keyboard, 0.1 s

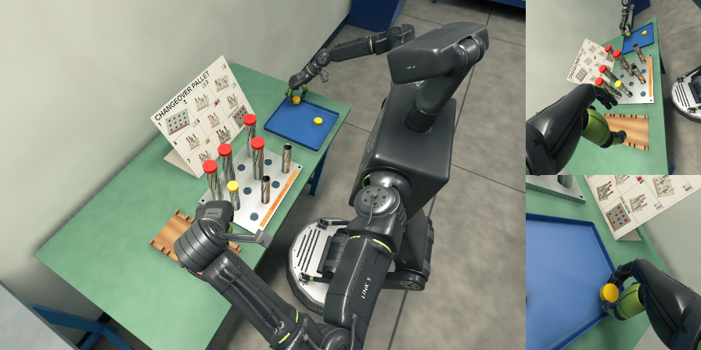R 153 933 1056, 0 100 0, -99 0 -15, 29, tips 16 23 124, 24 68 125, 6 67 126, -10 40 60, -21 40 54. L -89 641 269, 0 100 0, 2 0 -100, 52, tips 15 -14 124, 24 -80 125, 6 -80 125, -10 -40 66, -22 -39 59. Base. Camera 977, 0 83 56, 100 0 0

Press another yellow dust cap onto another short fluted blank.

R> d1 r24 s1 x15 ring 0 1 -1 little 0 1 -2
